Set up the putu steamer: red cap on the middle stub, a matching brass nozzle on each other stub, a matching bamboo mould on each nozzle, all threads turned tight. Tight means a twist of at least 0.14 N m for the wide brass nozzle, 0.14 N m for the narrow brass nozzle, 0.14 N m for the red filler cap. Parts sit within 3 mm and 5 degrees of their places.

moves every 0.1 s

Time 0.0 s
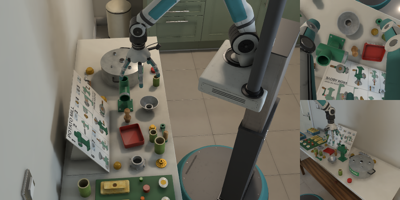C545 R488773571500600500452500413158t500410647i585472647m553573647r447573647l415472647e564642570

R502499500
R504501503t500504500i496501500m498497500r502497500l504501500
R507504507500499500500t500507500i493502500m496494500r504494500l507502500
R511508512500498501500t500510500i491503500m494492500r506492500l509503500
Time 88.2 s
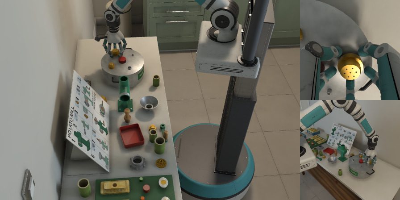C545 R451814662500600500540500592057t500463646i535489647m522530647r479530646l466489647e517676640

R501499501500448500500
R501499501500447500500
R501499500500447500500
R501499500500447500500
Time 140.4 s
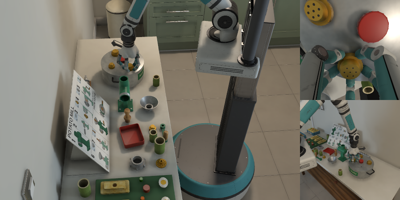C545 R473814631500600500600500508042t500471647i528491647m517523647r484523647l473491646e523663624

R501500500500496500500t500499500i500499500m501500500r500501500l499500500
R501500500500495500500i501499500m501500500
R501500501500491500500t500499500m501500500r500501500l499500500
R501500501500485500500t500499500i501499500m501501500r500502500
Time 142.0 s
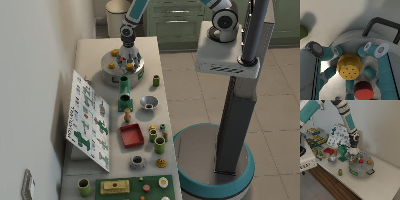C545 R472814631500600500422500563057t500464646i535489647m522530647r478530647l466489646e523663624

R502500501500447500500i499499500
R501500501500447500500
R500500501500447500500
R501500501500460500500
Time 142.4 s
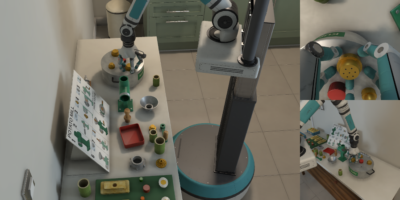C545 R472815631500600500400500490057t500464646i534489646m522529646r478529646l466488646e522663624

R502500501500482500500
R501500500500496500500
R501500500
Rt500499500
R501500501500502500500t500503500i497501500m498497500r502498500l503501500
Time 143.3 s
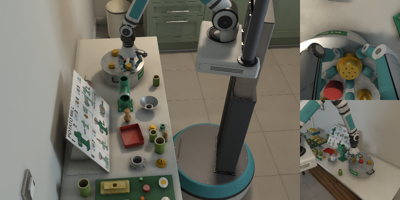C545 R472815631500600500401500487048t500468646i530490646m519525646r481526646l469490646e522663624

R501500501500505500500t500504500i496502500m497496500r503496500l504501500
R501500501500518500500t500499500i496502500m497496500r503496500l505501500
R501500501500537500500t500501500i499501500m499499500r500498500l501500500
R501500501500549500500t500504498i494502497m496496497r503495497l506501497
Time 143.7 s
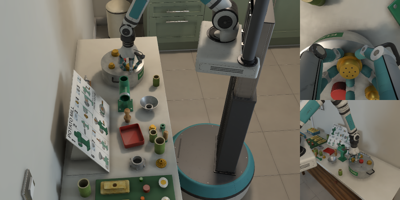C545 R472814631500600500401500516044t500468647i528490647m518522647r483524647l471491647e522663624

R501500501500552500500t500507497i492503496m494494496r504493496l508502496
R501500500500553500500t500506498
R501499500500553501500m495495497
R501499500500552501500l508501497
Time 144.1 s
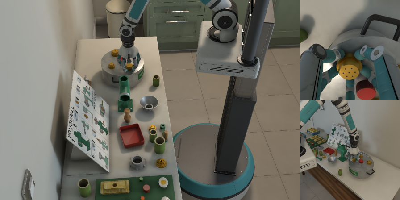C545 R472815631500600500442500581042t500470646i527491646m517522646r483524646l472492646e522663624

R501499500499552500500
R501499500499552500500
R501499500500552500500
R501499500500551500500
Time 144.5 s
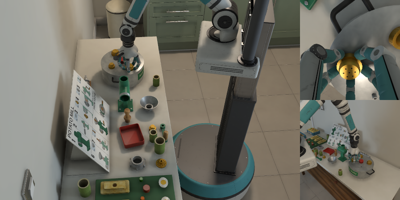C545 R472815631500600500516500599042t500470646i526490646m518522646r484524646l471493646e522663624

R501499500500546501500i494505497m493496497r502492497l509498497
R501499500500539501500
R500499500500529500500i495507497m491498497r500490497l510495497
R500499500500521500500
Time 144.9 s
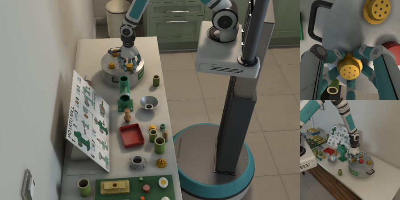C545 R472815631500600500567500575042t500471646i526488646m518522646r485525646l471494646e522663624

R500499500500511501500i496510497m491496497l510495497
hold
Ri495505498m493496497r499489497l509499497
hold
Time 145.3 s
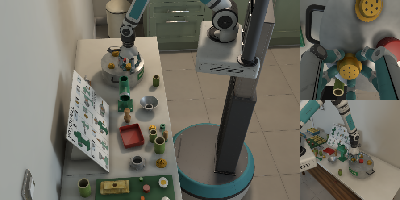C545 R472815631500600500573500568041t500470646i527494646m517522646r485525646l472490646e522663624

Ri495502498r499490497l508501497
hold
Ri494501498m494497498l508502497
Rt500503499i496501499m496498499r501494498l506501498
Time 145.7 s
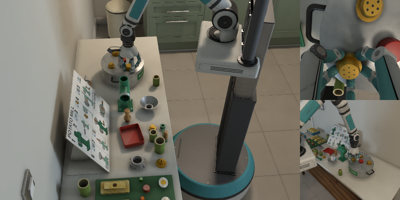C545 R472815631499600500573500568041t500470646i527493646m516522646r484524646l472490646e522663624

R502499501500497500500t500501500i499500500m499499500r500498500l502500500
R502499501500493500500t500499500i501500500m501500500r500501500l499500500
R502499501500491500500m501501500
R501496500500492500500i501500500r500501500
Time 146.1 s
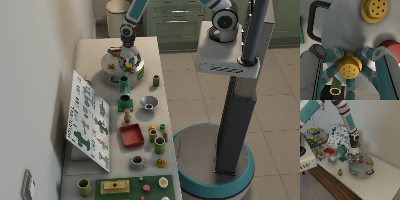C545 R472814631499600500568500573044t500468647i529493646m517523646r484524646l471488647e523663624

R501485500t500499500m501501500r499501500l499500500
R505474497500495500500t500497500i503498500m502503500r498503500l497499500
R517469487500485500500t500496500i505497500m504505500r496504500l496499500
R528473474500472500500i505497500m503505500r496504500l496500500
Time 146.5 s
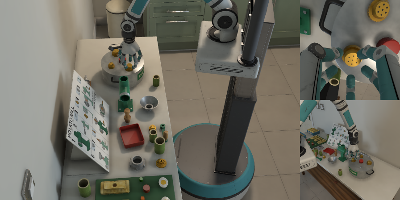C545 R475805628499600500556500583050t500466647i531492646m519525646r482527646l468488646e529656622

R536488464500462500500t500498500
R539503458500456499500i501498500m501502500r498501500
R536510454500453499500l499500500
R532511450500453500500i500499500
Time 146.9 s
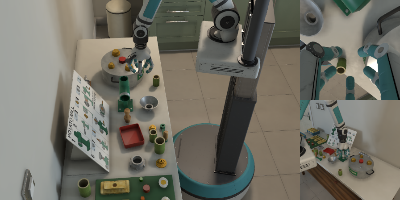C545 R490804610500600501496499600056t500464647i534489646m521529646r479529646l466489647e536650612

R528511448499453500500
R525511446499453499500
R522511445499453499500
R519511444499453500500
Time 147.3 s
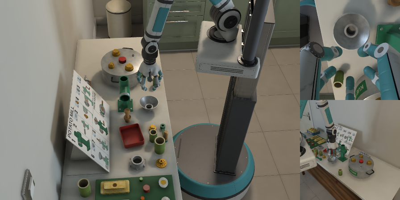C545 R501809586500600500431500572056t500464647i534489646m521529646r479529646l466489647e537652598

R514511443499453500500
R510511442500453500500
R504511441499454500500
R500513442499454500500
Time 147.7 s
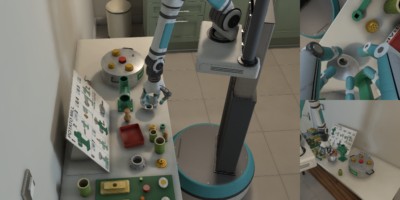C545 R505814564499600501402499518056t500464647i534489646m521529646r479529646l466489647e537657582

R497522449499457500500
R496530459499464500500
R497531476499479500500
R499526491
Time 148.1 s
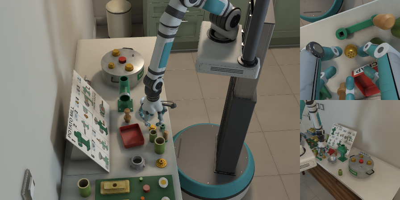C545 R504826543500600500409500459056t500464647i534489646m521529646r479529646l466489647e534669568

R500514499
R501504501
hold
hold
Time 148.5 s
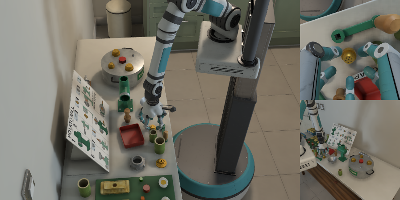C545 R504830542500600500409500459056t500464647i534489646m521529646r479529646l466489647e532672567

R501499502t500502500i498500500m499499500r501499500l502501500
R501500502t500506500i495502500m497496500r503496500l505502500
R501504502t500509500i492503500m495493500r505493500l508503500
R501508502t500505500i496502500m497497500r502497500l505502500
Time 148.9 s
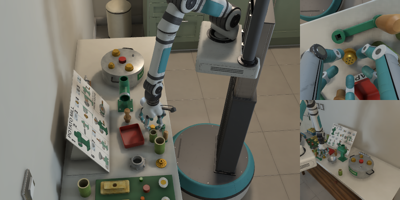C545 R504832543500600500409499459045t500471647i529491647m518525646r482525646l471491647e532673567

R501511501t500505500i495501500m497496500r502496500l505502500
R501511501500500500500t500501500i498500500m499499500r501499500l502501500
R501509501t500505499i494502498m496495498r504495498l506502498
R501505501t500501500i498501500m499498500r501499500l502500500
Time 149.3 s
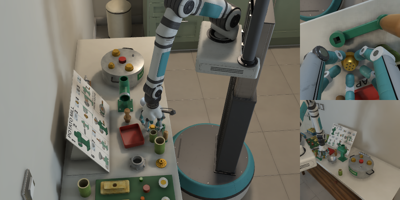C545 R504836543500600500409500459036t500474646i525492646m515521646r484522646l476492646e530677565

R501501501500500500500t500502499i498501499m499498499r501499499l502501499
Rt500504498i494502498m497495498r503495498l506502498
R501499500t500499501i501500501m500500501r500499501l499500501
Rt500498501l498499501
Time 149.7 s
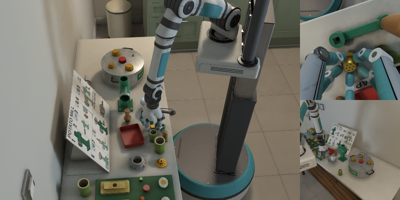C545 R504837543500600500409500459033t500476646i522493646m514519646r486520645l478493646e529678565

Rt500499502i502499502r499502502l498499502
R501499501t500504500i497501500m498498500r502498500l504501500
Rt500505500i495501500m497496500r503496500
Rt500506500i495502500r503496500l505502500
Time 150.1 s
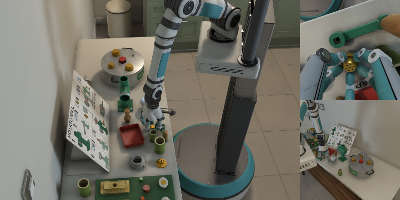C545 R504837543500600500409500459028t500479647i521493647m513518647r487518647l480493646e529678565

Rt500505500i495502500m497496500r503496500l504501500
Rt500505500i495502500m497496500r503496500l504501500
Rt500500499i494501500m497496500r503496500l505501500
Ri498500499m500500499r500500499l503501499
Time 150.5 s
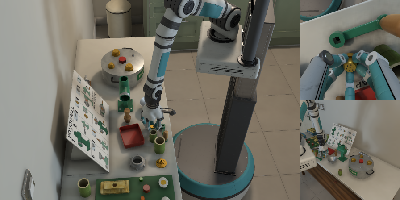C545 R504836543500600500409500459023t500481647i518494648m511516648r488516648l482494648e530677565

Rt500505498i494502497m497495497r503496497l506502497
Rt500509496i489503493m494491494r506492494l510503494
R501498501t500511496i486504492m492488493r508489493l513504493
R501487502
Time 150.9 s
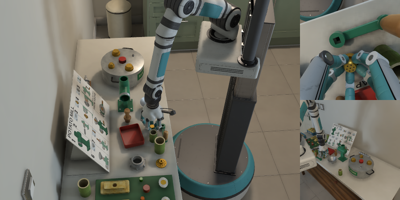C545 R504836543500600500409500459022t500483647i518495647m511516647r489516647l482495647e530677565

R501473505500498500500t500509496m492488493r508489493l513504493
R500462518500491500500
R498458534500482500500
R496465548500475500500
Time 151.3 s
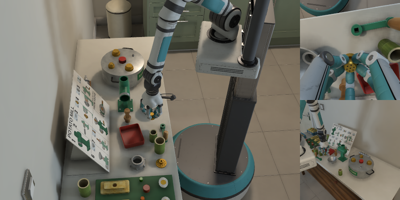C545 R503820553500600500418500442021t500483647i518495647m511516647r489516647l482495647e534665574

R496476557500472500500
R496482561501470500500
R495483562501469500500
R495484562501469500500
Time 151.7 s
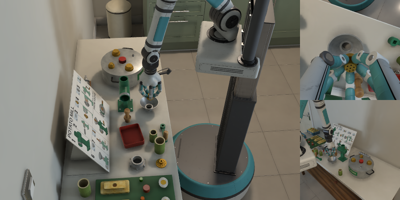C545 R501812579500600499452500412021t500483647i518495647m511516647r489516647l482495647e535655591

R495484562501470500500
R495484562501470500500
R494484562500469500500t500509495i487505493m491489493
R494484562501469500500
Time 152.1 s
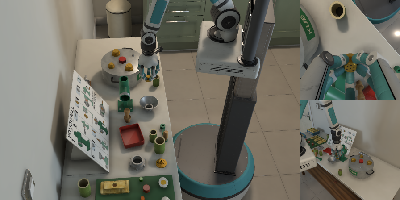C545 R498806606500600499496499400021t500483646i518495647m511516647r489516647l482495647e537650608

R492484562501469501500
R488484561501469500500
R483483560501470500500
R478484559501470500500
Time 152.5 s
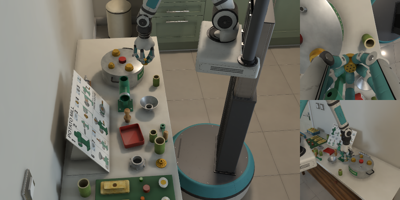C545 R492799632500600499540499408021t500483646i518495647m511516647r488516647l482495647e541647622

R475484557501469501500
R471485554501470501500
R470485550501472500500
R475488540501477500500
